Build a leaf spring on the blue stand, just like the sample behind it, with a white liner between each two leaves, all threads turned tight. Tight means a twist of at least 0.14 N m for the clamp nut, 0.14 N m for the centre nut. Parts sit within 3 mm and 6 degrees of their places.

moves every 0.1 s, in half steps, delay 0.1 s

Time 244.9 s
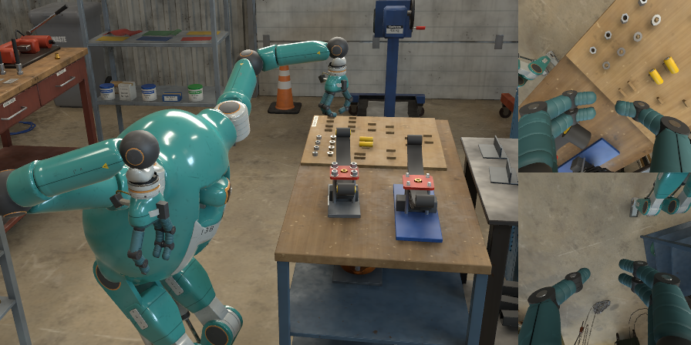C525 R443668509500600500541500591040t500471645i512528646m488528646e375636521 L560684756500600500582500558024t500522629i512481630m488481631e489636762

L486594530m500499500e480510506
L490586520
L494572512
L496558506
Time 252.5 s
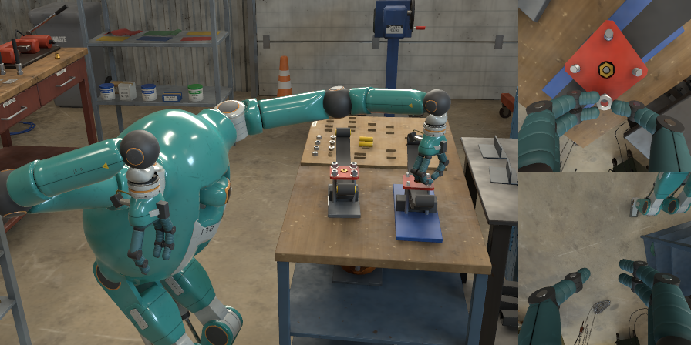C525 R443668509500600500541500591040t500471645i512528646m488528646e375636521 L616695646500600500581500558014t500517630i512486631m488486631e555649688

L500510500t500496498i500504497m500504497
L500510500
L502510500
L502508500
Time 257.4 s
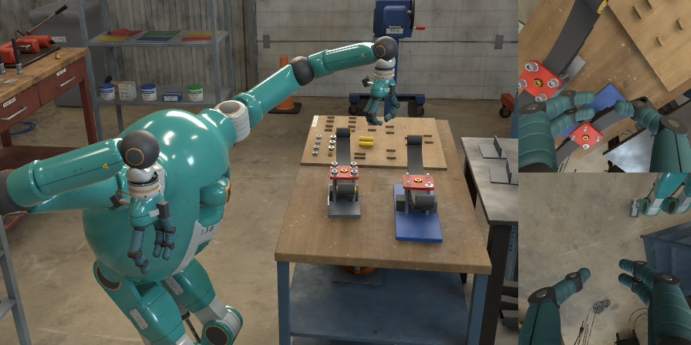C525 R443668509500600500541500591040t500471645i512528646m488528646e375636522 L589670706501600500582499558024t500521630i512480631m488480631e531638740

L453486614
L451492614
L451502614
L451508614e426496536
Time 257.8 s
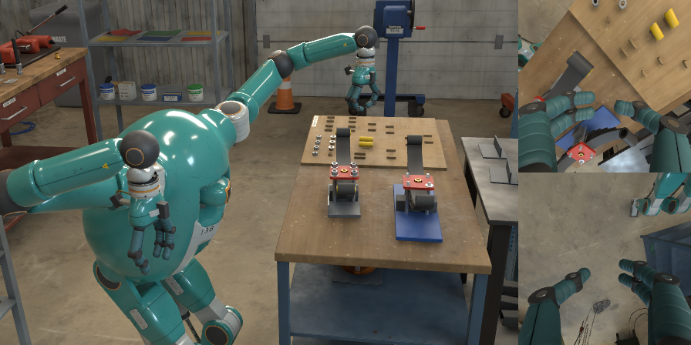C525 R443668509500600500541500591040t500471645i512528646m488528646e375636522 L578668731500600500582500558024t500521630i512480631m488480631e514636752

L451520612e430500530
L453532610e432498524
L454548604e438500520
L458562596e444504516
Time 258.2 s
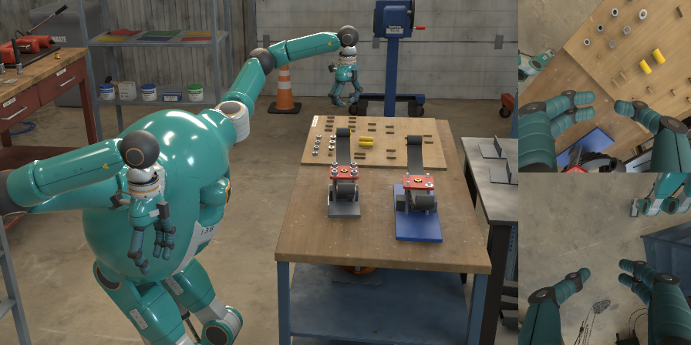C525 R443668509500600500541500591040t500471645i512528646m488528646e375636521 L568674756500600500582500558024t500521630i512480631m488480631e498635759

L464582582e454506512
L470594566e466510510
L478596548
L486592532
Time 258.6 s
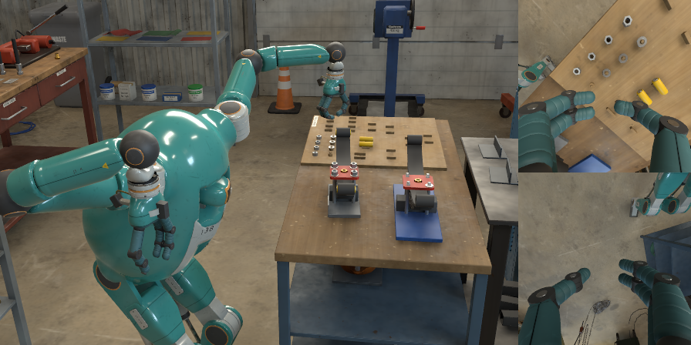C525 R443668509500600500541500591040t500471645i512528646m488528646e375636522 L561692772500600500581500558024t500521630i512480631m488480631e488636762

L492578516
L496562508
L498544504e502510502
L500530502502500500500
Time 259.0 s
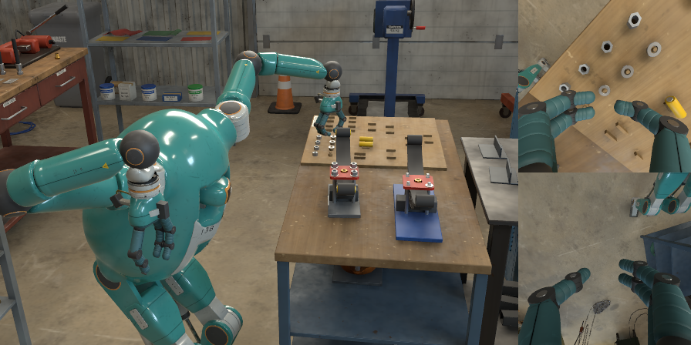C525 R443668509500600500541500591040t500471645i512528646m488528646e375636522 L559708775500600500581500558024t500521630i512480631m488480631e487637762

L500514500
hold
hold
hold
hold
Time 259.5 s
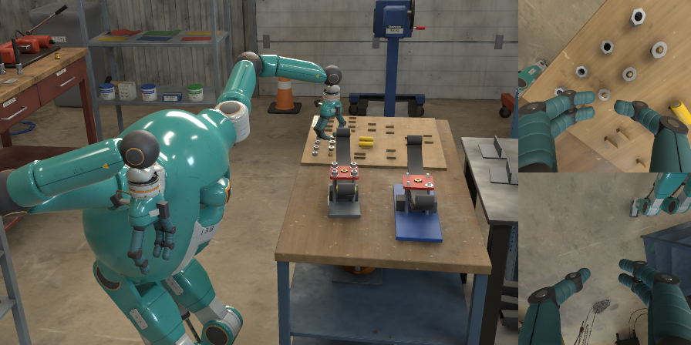C525 R443668509500600500541500591040t500471645i512528646m488528646e375636521 L559711776500600500581500558024t500521630i512480631m488480631e488638762

L504518496
L506534494
L506536496
L502532498
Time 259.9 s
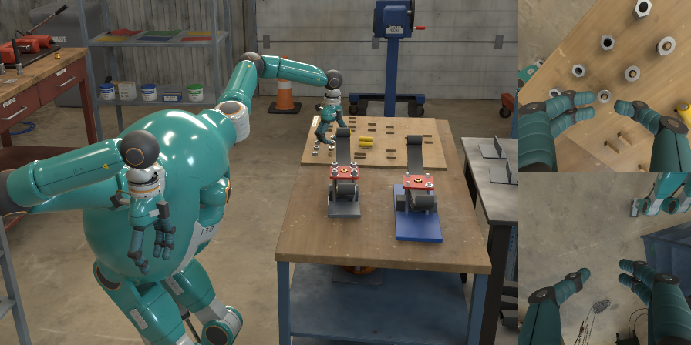C525 R443668509500600500541500591040t500471645i512528646m488528646e375636521 L560716775500600500581500558024t500521630i512480631m488480631e489639762

L500524500
L498516500
L500508500
hold
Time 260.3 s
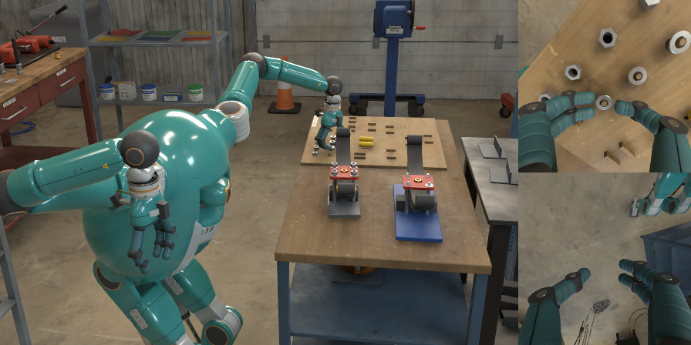C525 R443668509500600500541500591040t500471645i512528646m488528646e375636521 L560720774500600500581500558024t500521630i512480631m488480631e491639762

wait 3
Lt500494500i500505500m500505500
hold
Li500505500m500505500
Lt500497500i500505500m500505500
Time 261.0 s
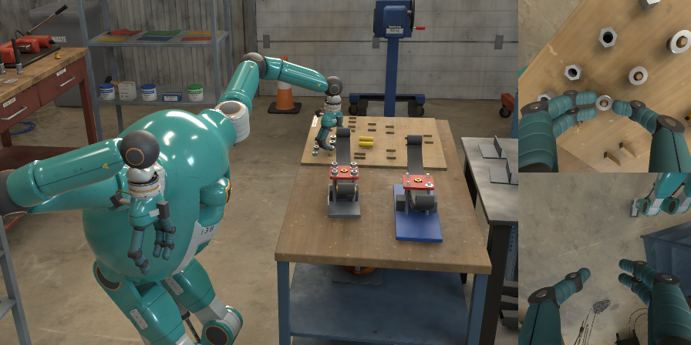C525 R443668509500600500541500591040t500471645i512528646m488528646e375636521 L560720774500600500581500558017t500517630i512483631m488483631e491639762

Lt500502500i500501500m500501500
Lt500500498i500502498m500502498
L500502502t500498497i500503498m500503498
Li500503498
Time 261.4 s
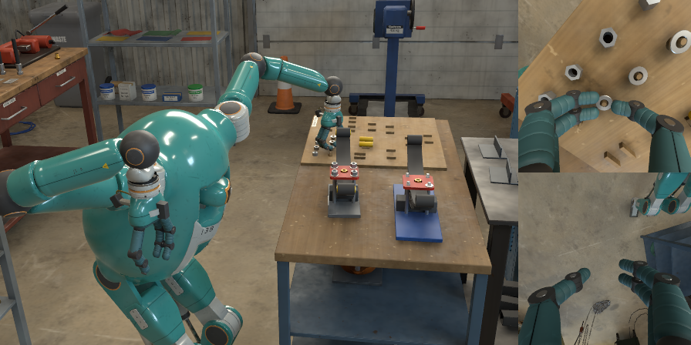C525 R443668509500600500541500591040t500471645i512528646m488528646e375636521 L560720775500600500581500558014t500517629i512485631m488486630e491639762

Lt500496498i500503499m500503499
hold
hold
L500472498500502500500
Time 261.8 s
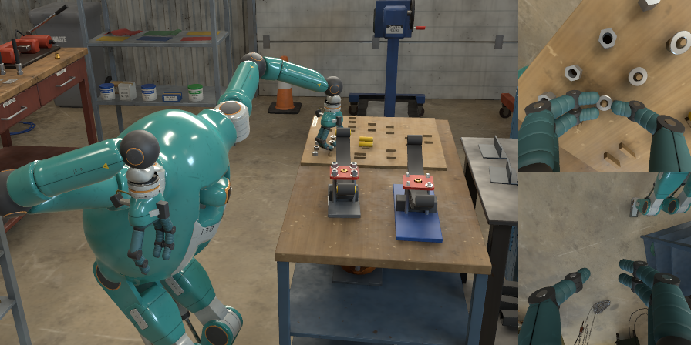C525 R443668509500600500541500591040t500471645i512528646m488528646e375636521 L560721775500600500581500558014t500517629i512485631m488486631e491639762

L502442496498506500500e484502504
L504414492498516500500
L510394484500528500500
L516386472500534500500
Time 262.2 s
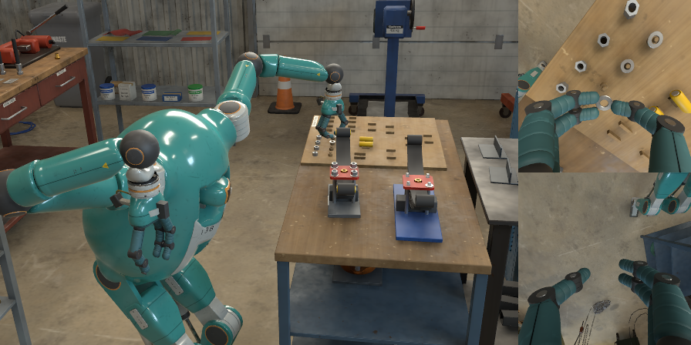C525 R443668509500600500541500591040t500471645i512528646m488528646e375636521 L561706773500600500586500551014t500517629i512485631m488486631e488639762

L524386456500536500500e518492494
L532396438500536502500e536498492
L540408422500536502500
L548424408500536502500
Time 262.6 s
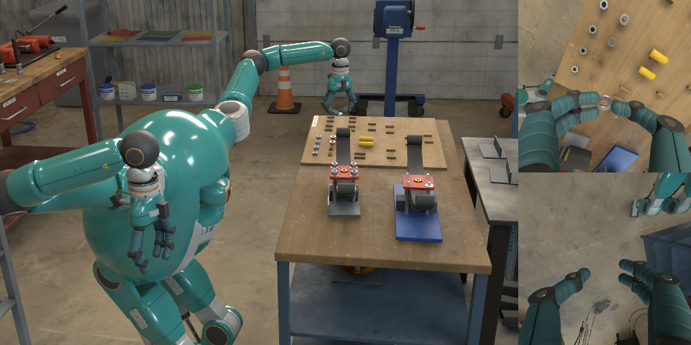C525 R443668509500600500541500591040t500471645i512528646m488528646e375636521 L566682763501600500597499526014t500517629i512485631m488486631e491636761

L554440398500538502500
L556458392498538500500
L555470388498536500500
L557482384500536500500
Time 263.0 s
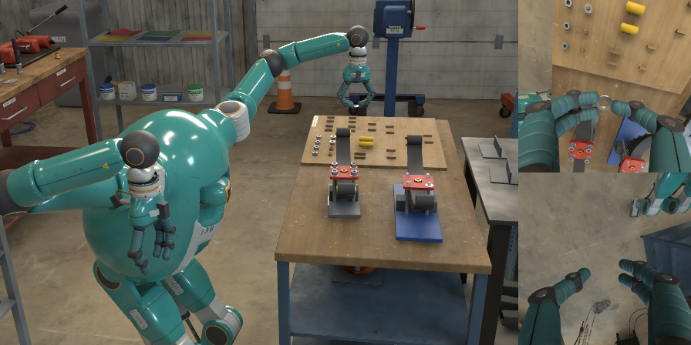C525 R443668509500600500541500591040t500471645i512528646m488528646e375636521 L577670741500600500600500498014t500517629i512485631m488486631e506636756

L559492384500536500500
L557502386500536500500
L557510386498536500500e574506440
L557518386498538500500e572502432
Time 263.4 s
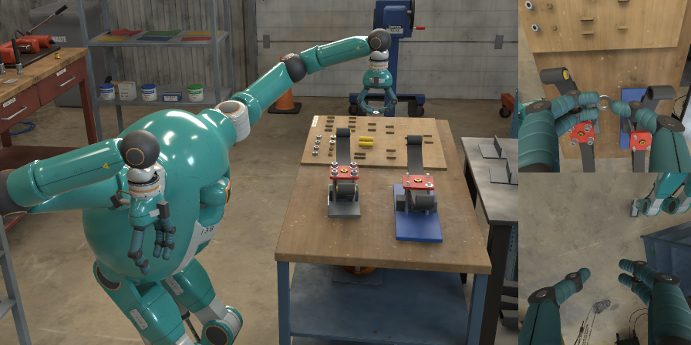C525 R443668509500600500541500591040t500471645i512528646m488528646e375636521 L590669716500600500596500471014t500517629i512485631m488486631e525637745

L557522386500536498500
L555528388500536498500
L554534390500536500500
L554540392500536500500
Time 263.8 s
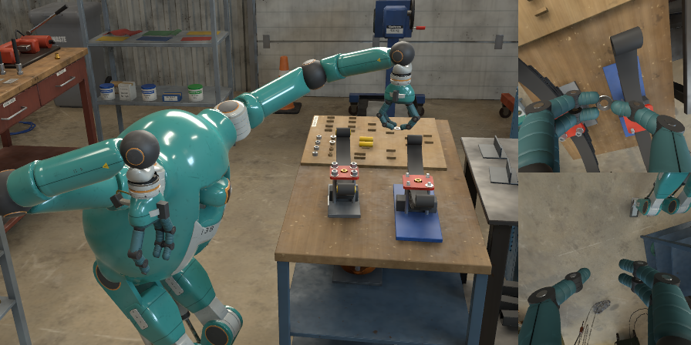C525 R443668509500600500541500591040t500471645i512528646m488528646e375636521 L602674691500600500584500445014t500517629i512485631m488486631e540638729

L554546396500536498500
L548550406500534498500
L540550418500530498500
L532548436500524498500
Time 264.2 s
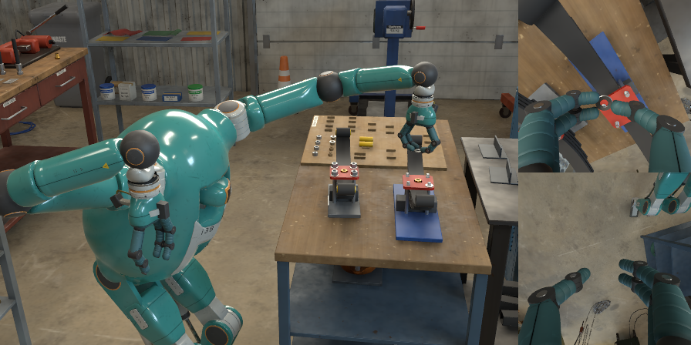C525 R443668509500600500541500591040t500471645i512528646m488528646e375636521 L613684669499600500567500425014t500517629i512485631m488486631e551643708

L524544456500518498500
L514536476
L506526490
L502514498
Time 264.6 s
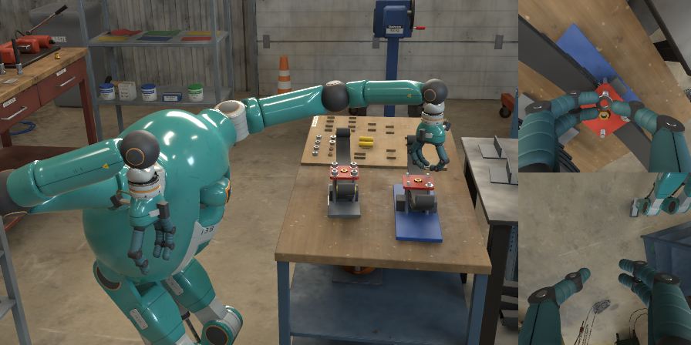C525 R443668509500600500541500591040t500471645i512528646m488528646e375636521 L618693660500600500558500419014t500517629i512485631m488486631e554647697

hold
hold
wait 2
L500502500
hold
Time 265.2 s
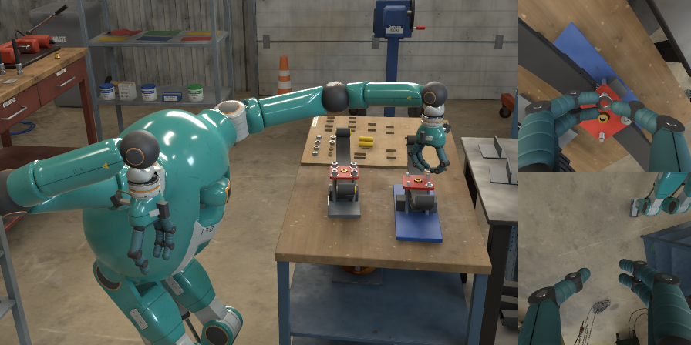C525 R443668509500600500541500591040t500471645i512528646m488528646e375636521 L618694660500600500558500419014t500517629i512485631m488486631e554648697

L498502500
L498504500
L500506500
L502508500
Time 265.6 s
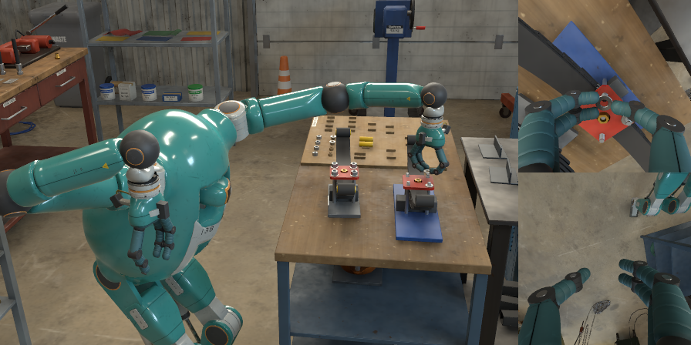C525 R443668509500600500541500591040t500471645i512528646m488528646e375636521 L618695660500600500558500419014t500517629i512485631m488486631e554648698

L500508500
L500510500
L500508500t500496499i500504498m500504498
L500508500
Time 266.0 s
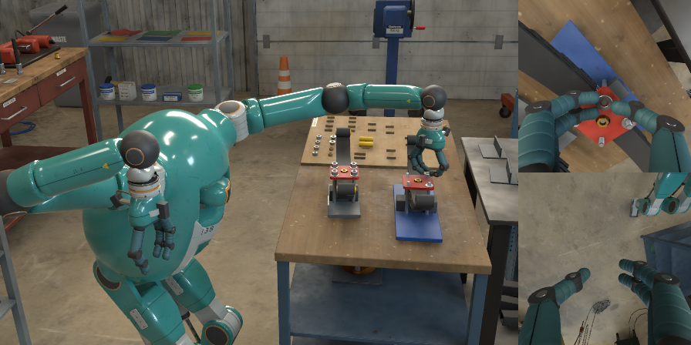C525 R443668509500600500541500591040t500471645i512528646m488528646e375636521 L618696660500600500558499419014t500517629i512485631m488486631e554649698

L500508500
L500510502
L500510500500502500500
L500508500
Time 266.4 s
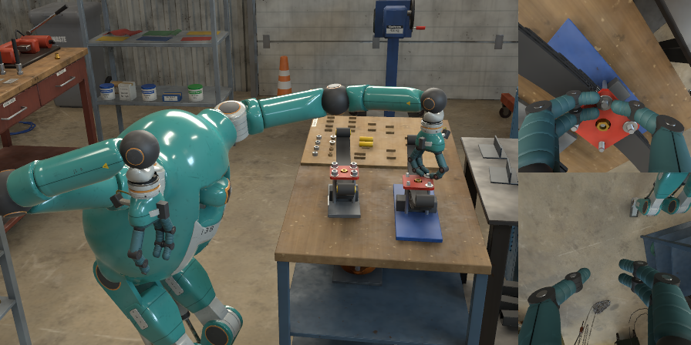C525 R443668509500600500541500591040t500471645i512528646m488528646e375636521 L618698660500600500558500419014t500517630i512486630m488486630e554650698

L500506500
L500500500
hold
hold
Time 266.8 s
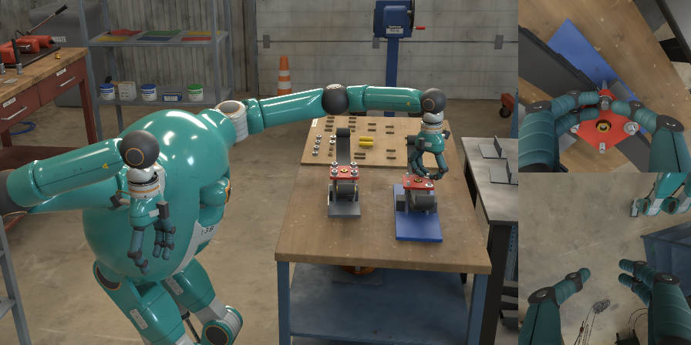C525 R443668509500600500541500591040t500471645i512528646m488528646e375636521 L618699660500600500558499418014t500517630i512486631m488486630e554650699

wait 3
Lt500497498i500502499m500502499
Lt500499500i500501500m500501500
Lt500501500i500499500m500499500
Lt500503500i500497500m500497500
Lt500504500i500496500m500496500
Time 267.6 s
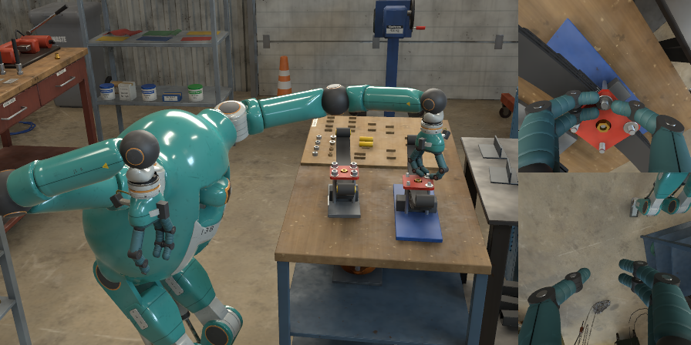C525 R443668509500600500541500591040t500471645i512528646m488528646e375636521 L618699660500600500558500418015t500517630i512485631m488486631e554650699

Lt500502500
Lt500501500
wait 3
L498472504500498500500t500502500i500498500m500498500
L494444512500494500500
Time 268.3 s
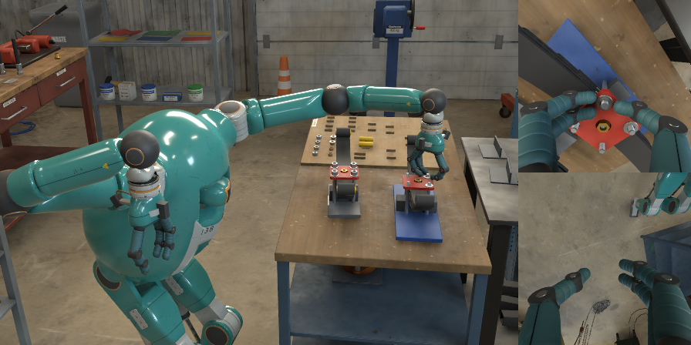C525 R443668509500600500541500591040t500471645i512528646m488528646e375636521 L618699660500600500558500418021t500520630i512482631m488482631e554650699

L482430542500482500500t500501500i500499500
L468430572500472500500
L458438598498466502500
L452448608498464502500
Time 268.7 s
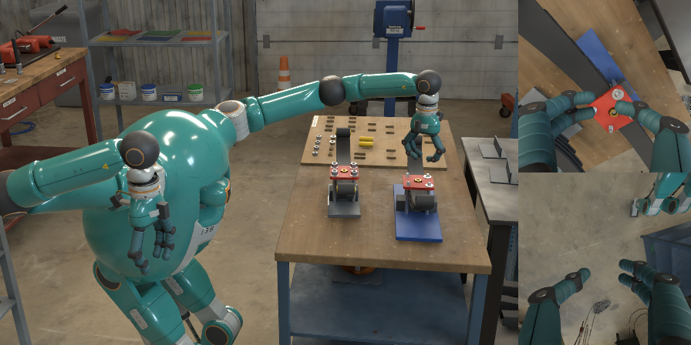C525 R443668509500600500541500591040t500471645i512528646m488528646e375636521 L614685669501600500567499426025t500522630i512480631m488480631e552644707

L451458612500464502500
L451466614500464502500
L451472616500464502500
L449478618502464500500
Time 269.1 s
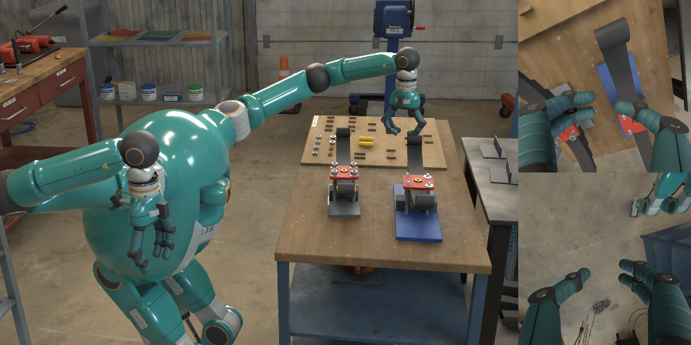C525 R443668509500600500541500591040t500471645i512528646m488528646e375636521 L603675693501600499585499447025t500522630i512480631m488480631e541640728

L449482618500464500500
L449486620500464502500
L449492620500464502500
L449500620500464502500
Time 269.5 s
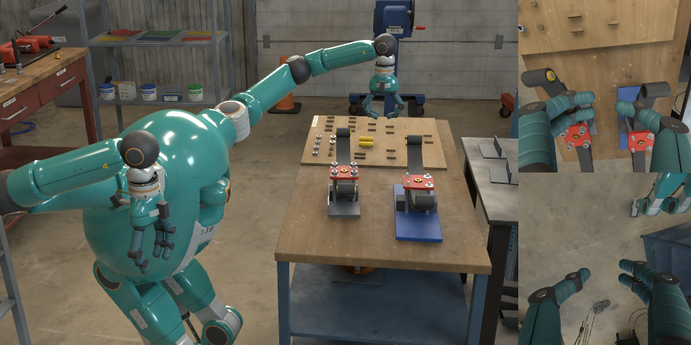C525 R443668509500600500541500591040t500471645i512528646m488528646e375636521 L592671719501600500596499472025t500522630i512480631m488480631e526638744

L447504620500464500500
L447510618502464500500
L449518618502464500500e434498532
L449526618500464502500
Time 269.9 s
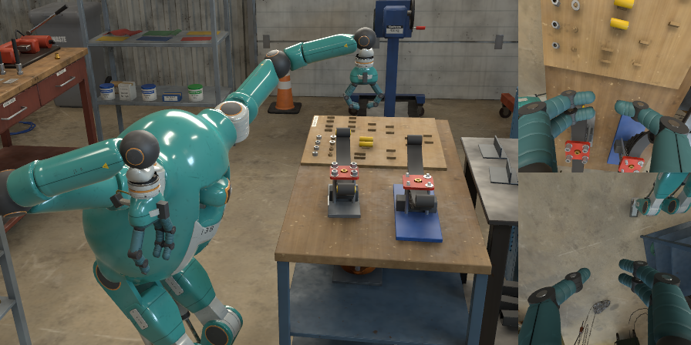C525 R443668509500600500541500591040t500471645i512528646m488528646e375636521 L580672746501600500600499500025t500522630i512480631m488480631e509635754

L451536614500464500500
L451548610502466500500
L452562602502466500500
L458576592502464500500e468506510
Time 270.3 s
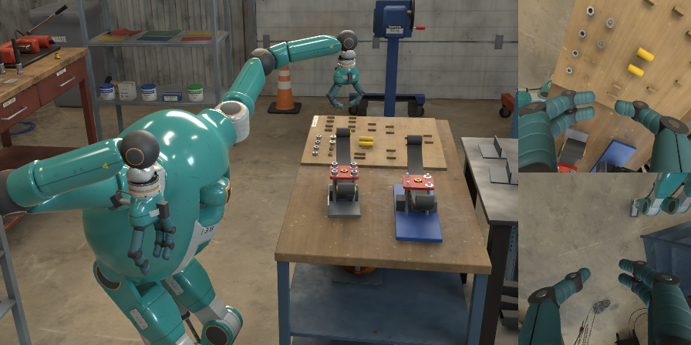C525 R443668509500600500541500591040t500471645i512528646m488528646e375636521 L570681770500600499596500526025t500522630i512480631m488480631e497635759

L468586572502466500500e484514510
L478590552502470500500
L484582532502476500500
L490566518502482500500
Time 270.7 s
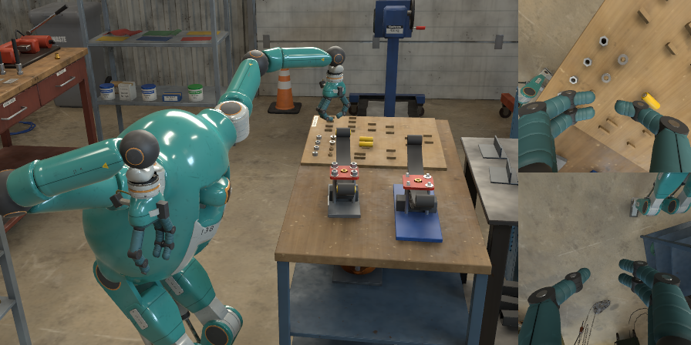C525 R443668509500600500541500591040t500471645i512528646m488528646e375636522 L563699786500600500587500550025t500522630i512480631m488480631e493637761

L496548508500488500500
L500532502
L500516500
hold
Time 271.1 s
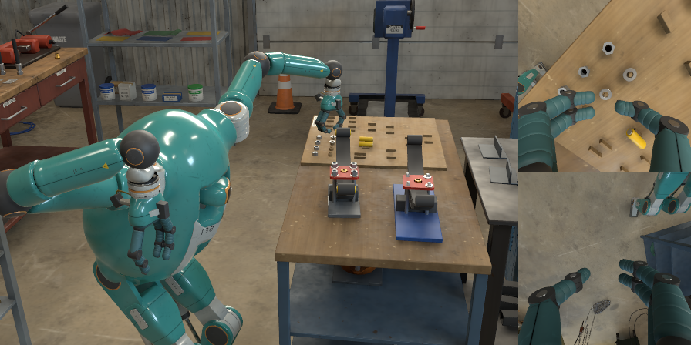C525 R443668509500600500541500591040t500471645i512528646m488528646e375636521 L561711789499600500581501558025t500522630i512480631m488480631e494638761

hold
hold
hold
L506516498500500498500
L510532496
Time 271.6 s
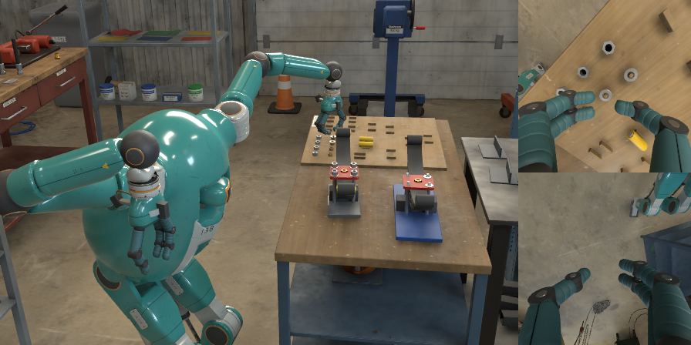C525 R443668509500600500541500591040t500471645i512528646m488528646e375636521 L561711789499600500581501558025t500522630i512480631m488480631e494638761

L508536496
L504532498e506510500
L500524498
L500516500
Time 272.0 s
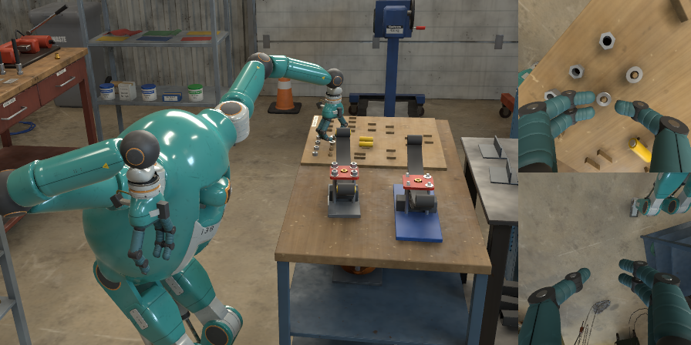C525 R443668509500600500541500591040t500471645i512528646m488528646e375636521 L563718788500600500581500558025t500522630i512480631m488480631e497639761

L500508500502500500500
L500502500
hold
hold
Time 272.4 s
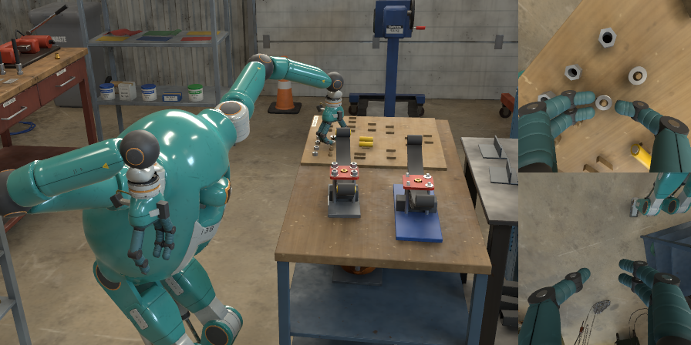C525 R443668509500600500541500591040t500471645i512528646m488528646e375636521 L563720788500600501581500558025t500522630i512480631m488480631e497640761

hold
Lt500494500i500505500m500505500
hold
Li500505500m500505500
Lt500497500i500505500m500505500
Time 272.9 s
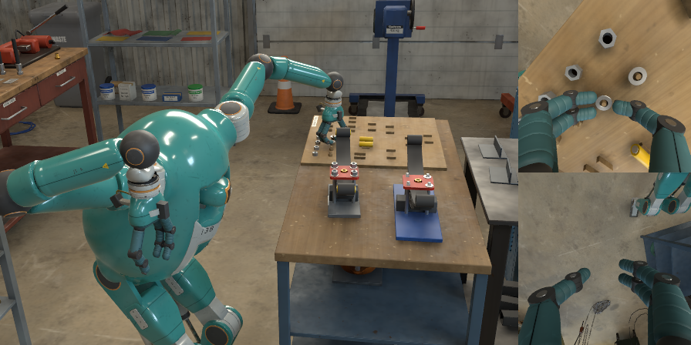C525 R443668509500600500541500591040t500471645i512528646m488528646e375636521 L563720788500600501581499558017t500517630i512483631m488483631e497640761

Lt500497500i500505500m500505500
Lt500501499i500501499m500501499
Lt500498497i500502498m500502498
Lt500497496i500503497m500502497
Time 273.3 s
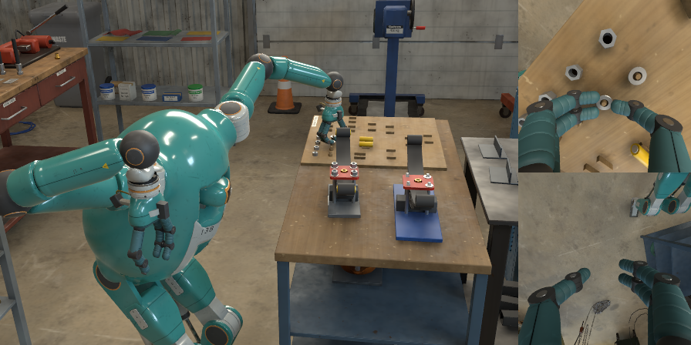C525 R443668509500600500541500591040t500471645i512528646m488528646e375636521 L563720788500600501581499558014t500517631i512486632m488486632e497640761

Li500502498
Lt500495498i500504499m500504499
hold
hold
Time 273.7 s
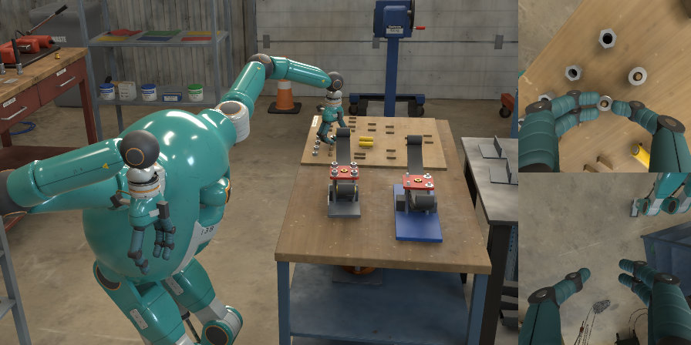C525 R443668509500600500541500591040t500471645i512528646m488528646e375636521 L563720788500600501581499558014t500517629i512486630m488486630e497640761

Li500504498
L500486500
L500460498
L502430492
